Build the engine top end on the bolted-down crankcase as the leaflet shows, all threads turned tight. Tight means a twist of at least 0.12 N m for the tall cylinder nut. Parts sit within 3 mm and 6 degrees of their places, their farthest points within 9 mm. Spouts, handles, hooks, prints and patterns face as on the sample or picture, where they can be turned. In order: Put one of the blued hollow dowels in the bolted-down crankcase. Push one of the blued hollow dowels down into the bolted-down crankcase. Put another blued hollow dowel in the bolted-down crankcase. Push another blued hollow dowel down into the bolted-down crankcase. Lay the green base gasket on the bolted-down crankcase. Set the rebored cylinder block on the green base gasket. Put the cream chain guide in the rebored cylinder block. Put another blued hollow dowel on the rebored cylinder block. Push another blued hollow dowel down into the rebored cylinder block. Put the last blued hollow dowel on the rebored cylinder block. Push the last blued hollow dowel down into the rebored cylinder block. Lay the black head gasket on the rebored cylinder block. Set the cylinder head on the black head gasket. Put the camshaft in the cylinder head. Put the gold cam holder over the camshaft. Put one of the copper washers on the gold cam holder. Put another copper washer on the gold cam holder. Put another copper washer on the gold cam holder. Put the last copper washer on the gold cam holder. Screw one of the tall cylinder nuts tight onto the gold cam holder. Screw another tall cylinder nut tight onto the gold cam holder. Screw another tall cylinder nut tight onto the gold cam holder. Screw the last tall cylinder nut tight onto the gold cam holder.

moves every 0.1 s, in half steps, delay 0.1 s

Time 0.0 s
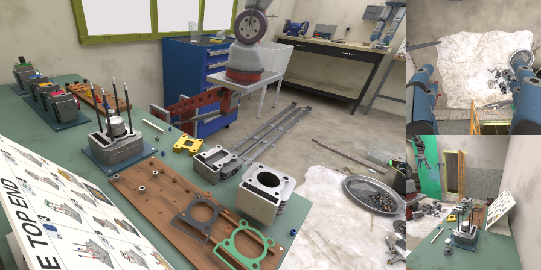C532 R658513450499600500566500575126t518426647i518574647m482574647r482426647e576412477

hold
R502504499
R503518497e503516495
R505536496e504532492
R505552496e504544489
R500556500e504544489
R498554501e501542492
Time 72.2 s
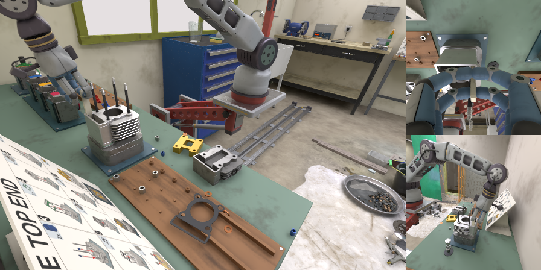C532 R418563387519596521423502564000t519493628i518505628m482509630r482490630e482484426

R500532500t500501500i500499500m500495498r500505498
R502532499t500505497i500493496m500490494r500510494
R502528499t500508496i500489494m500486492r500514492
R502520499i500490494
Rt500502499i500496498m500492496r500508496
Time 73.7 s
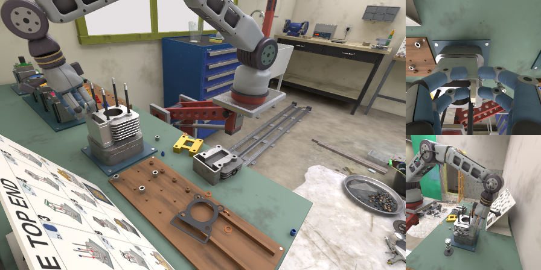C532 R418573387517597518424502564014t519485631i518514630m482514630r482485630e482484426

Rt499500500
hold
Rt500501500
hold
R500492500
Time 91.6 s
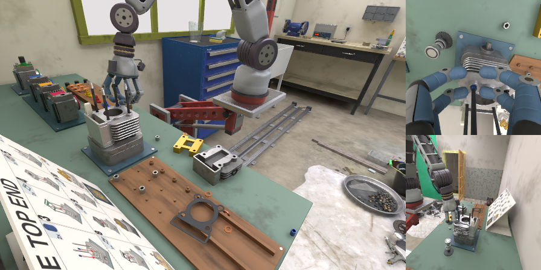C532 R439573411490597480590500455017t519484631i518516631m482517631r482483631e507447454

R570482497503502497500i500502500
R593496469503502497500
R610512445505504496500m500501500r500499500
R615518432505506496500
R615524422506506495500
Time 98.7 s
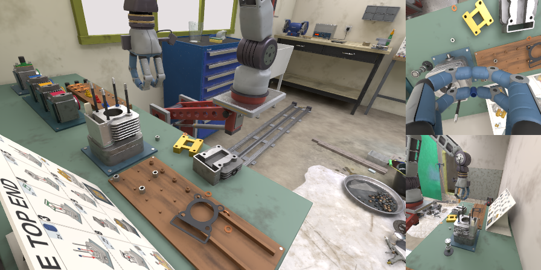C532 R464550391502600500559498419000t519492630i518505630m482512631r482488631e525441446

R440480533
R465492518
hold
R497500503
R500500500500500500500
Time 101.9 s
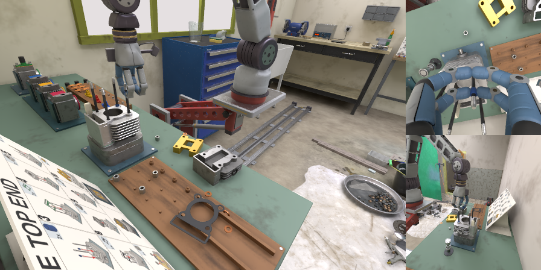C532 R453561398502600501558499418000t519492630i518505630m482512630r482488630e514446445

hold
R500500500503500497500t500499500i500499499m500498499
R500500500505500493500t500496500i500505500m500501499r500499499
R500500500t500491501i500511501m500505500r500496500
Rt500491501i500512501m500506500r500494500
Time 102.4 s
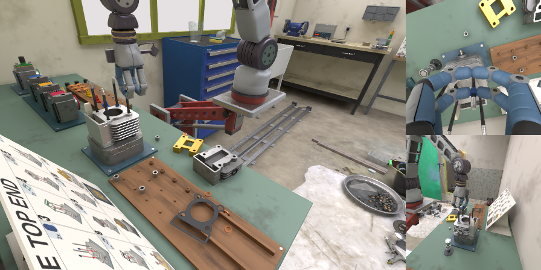C532 R453561398504600502558500418000t519491630i518506630m482512630r482488630e514447444

Rt500494501
Rt500498500
hold
hold
hold
R500492500
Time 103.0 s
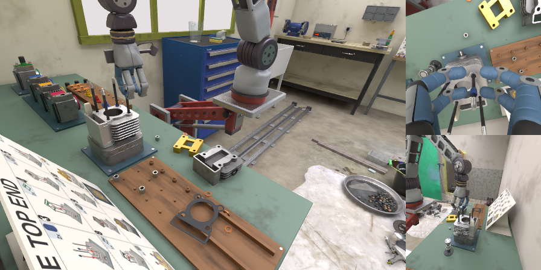C532 R453561398505600503558499418019t519482631i518518631m482518630r482482630e513447444

R500484500497500505500
R500480500487500519500
R500484500478500533500
R500488500478500533500
R500492500483500524500t500503500i500498500m500499500r500502500
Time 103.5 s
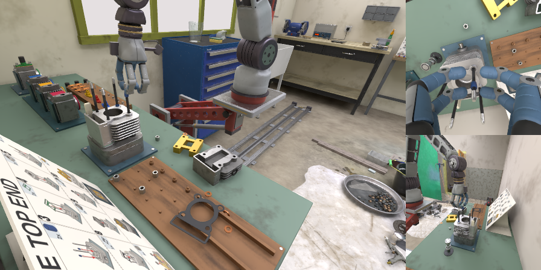C532 R452558397490599493558500418019t519482631i518518631m482518630r482482630e519443448

R499500498492500512500t500506500i500495500m500495500r500505500
R500504500t500506500i500495500
Ri500495500m500495500r500505500
Rt500503500i500495500m500495500r500505500
Ri500495500m500495500r500505500
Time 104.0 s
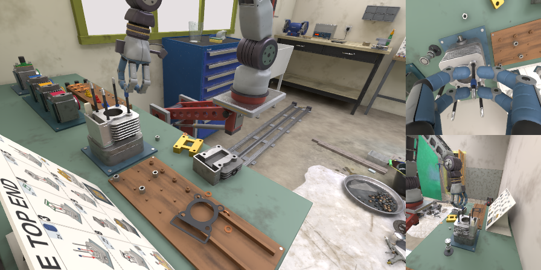C532 R452558397482598488558500418008t519489631i518512631m482513630r482487630e523440451

Rt500503500i500495500m500495500r500505500
Rt500504500i500495500m500501500r500500499
Rt500504500i500495500m500501500r500499500
Rt500504500
Rt500500499i500497498m500496499r500504499
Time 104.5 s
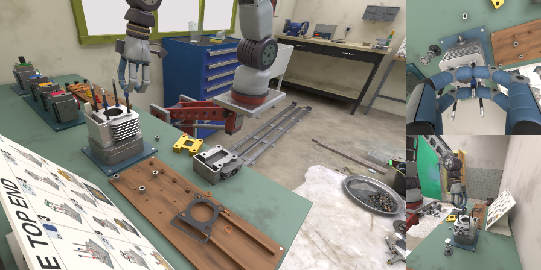C532 R452558397482598488558500418000t519493631i518506632m482511631r482489631e524440451

Rt500500498i500497497m500495498r500505498
Rt500501498i500496497m500494498r500506498
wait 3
R500506500
R500510500
R500516500
R500522500
R500534500
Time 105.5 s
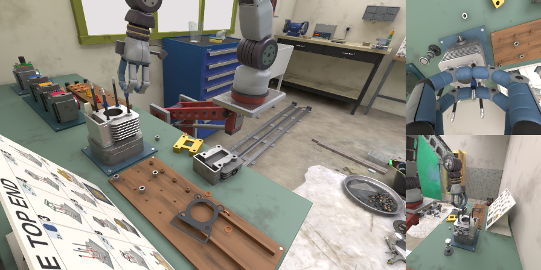C532 R452559397482598487558500418000t519492630i518505630m482510630r482491630e523440451

R501544502
R501552502
R503554500
R503550500
R501546502
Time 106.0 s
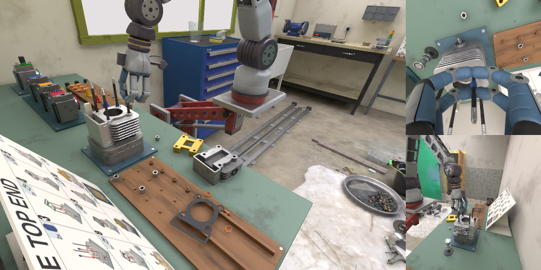C532 R452567397482597487558500418000t519492630i518505630m482510629r482491629e519443448

R503544503
R503542503
R504544502
R503544500
R503542500
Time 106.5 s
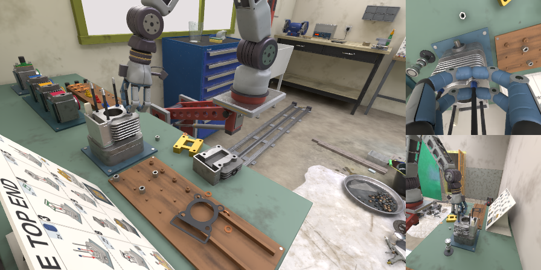C532 R452573397481597487558500418000t519492630i518505630m482510629r482491629e516445446

R503542500t500501499
R504542502
Ri500498498
Rr500505504
hold
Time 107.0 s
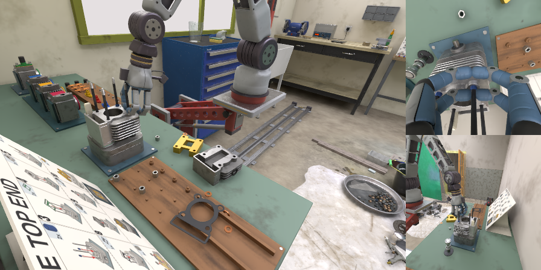C532 R451576397480597486558500418000t519492630i518505630m482510625r482490625e515446445

hold
R504516502t500501500i500499499m500496505r500504505
R503496503t500496500i500504500m500500505r500500505
R503494503t500492501i500510501m500505505r500495505
Rt500491501i500511501m500507503r500493503
Rt500495501i500508501m500507502
Rt500498500m500504501
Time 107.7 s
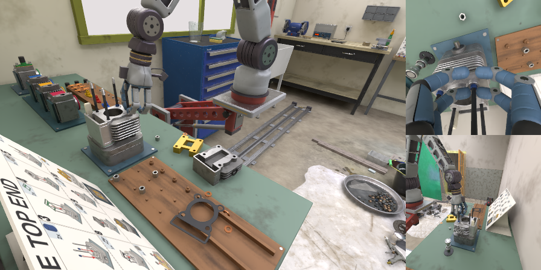C532 R452575397482598487558500418011t519486631i518513631m482513630r482487630e516445445

hold
hold
hold
R512490508
R527480514
R544470513499504498500
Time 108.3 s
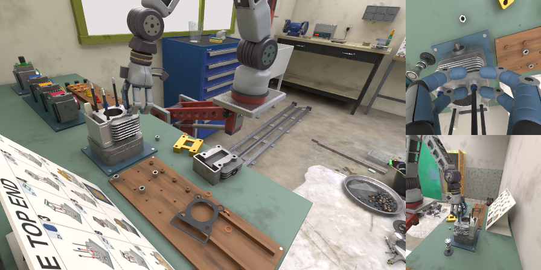C532 R453574398482598488558500418017t519484631i518516631m482517631r482483631e516445446

R558474499500510497500t500499500i500501500r500499500
R576488464499522496500t500496500i500504500m500504500r500496500
R588508424498532491500t500494500i500506500m500506500r500494500
R589524397498544488500
R583532386500550487500
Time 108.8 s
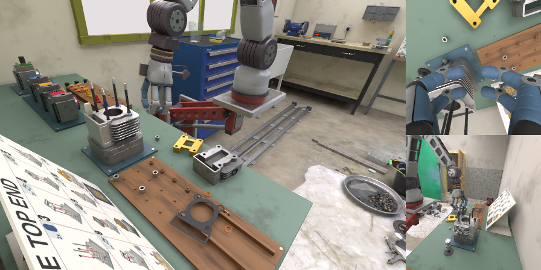C532 R471571390484598490543497410025t519479631i518520631m482521631r482479631e526441446

R575542380500556487500
R568546378499560486500
R563550377498562488500
R559552375498562488500
R556556375500558490500
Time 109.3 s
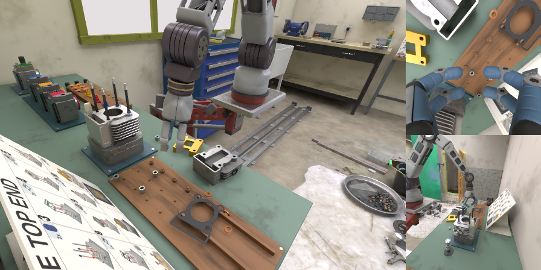C532 R488582360490599497494496400029t519477631i518522631m482523631r482477631e527451424

R553556375502554490500
R550554380502548493500
R546550388501540494500
R536538417500526497500
R526526446499514498500
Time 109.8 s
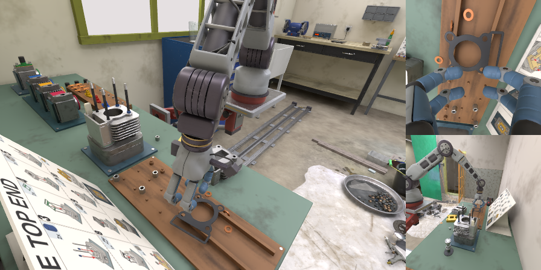C532 R501595331496600502454500411029t519477631i518523631m482523631r482477631e529471400

R511510476499506498500
R504504492
hold
hold
hold
R500512500
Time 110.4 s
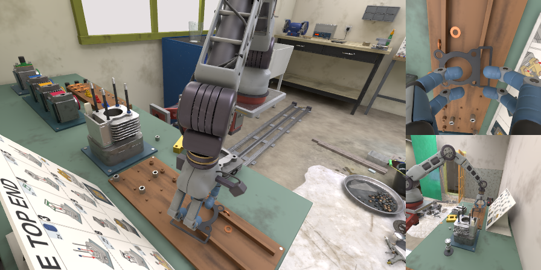C532 R503597326497600502450500413029t519477631i518523631m482523631r482477631e530477396

R502524499
R500536497
R500538497
R500538500
R500528500t500504500i500498500m500498500r500502500
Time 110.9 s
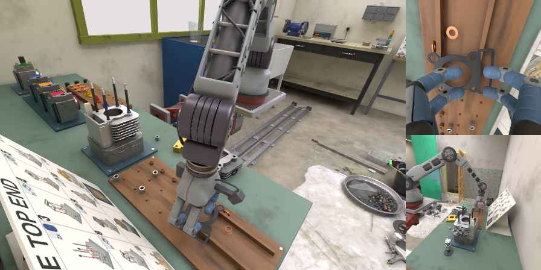C532 R503602326497600502450500413029t519477631i518523631m482523631r482477631e529480393

R500516500497500497500t500507500i500494500m500494500r500505500
R499506498495500494500r500505500
Ri500495500m500494500r500505500
Rt500497499i500500499m500500499r500506499
Rt500498499i500497498m500497498r500502499
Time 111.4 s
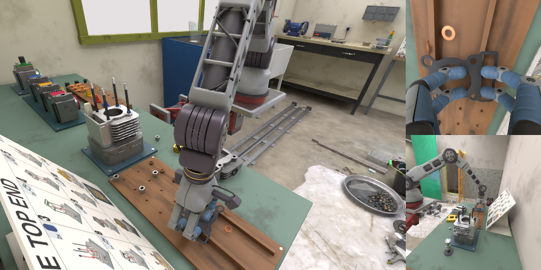C532 R503607325499600500450500413020t519483631i518519632m482519631r482481631e528482393

Rt500500498i500495497m500495497r500505497
hold
hold
R501494502
R501488502
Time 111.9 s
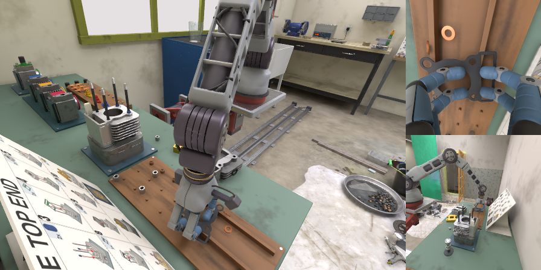C532 R503607325500600500450500413021t519481630i518518630m482518630r482483630e528482393

R501482502
R500478500
R495468504
R488454510500502500500
R467434526
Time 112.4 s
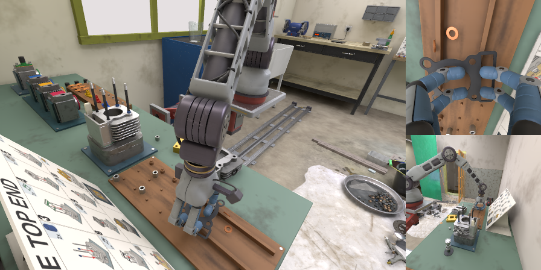C532 R503602326500600500450500413021t519481630i518517630m482518630r482483630e528479395

R450416543500504500500
R431406558500506500500
R426406565500508500500
R420410570500508500500
R420412570500508500500
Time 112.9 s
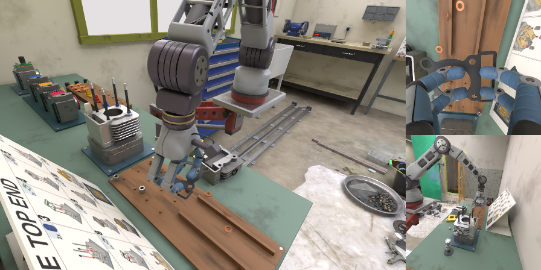C532 R493585335500600499447499415021t519481630i518517630m482518630r482483630e524465407

R417418572501508502500
R414420572501510502500
R414424575501510502500
R412428576500510500500
R409432579500508500500
